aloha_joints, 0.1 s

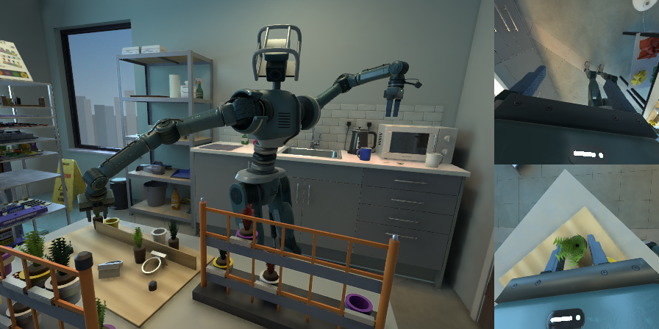R joints 110 133 -140 40 75 -65 112, -273 -704 60, -50 7 -86, 15 99 -1, 41. L joints -21 124 33 89 122 -97 18, 419 405 485, 0 0 -100, 0 -100 0, 110. Torso joints 484. Base. Camera 759 -928 482, -68 70 -22, 71 70 3
[-0.365, 2.173, 0.576, 1.562, 2.131, -1.695, 0.309, 1.00, 1.921, 2.329, -2.437, 0.693, 1.313, -1.129, 1.959, 0.37, 0.484, 0.000, 0.000, 0.000]

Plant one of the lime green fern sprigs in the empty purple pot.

[-0.365, 2.173, 0.576, 1.562, 2.131, -1.695, 0.309, 1.00, 1.920, 2.329, -2.436, 0.694, 1.314, -1.129, 1.960, 0.28, 0.484, 0.000, 0.000, 0.000]
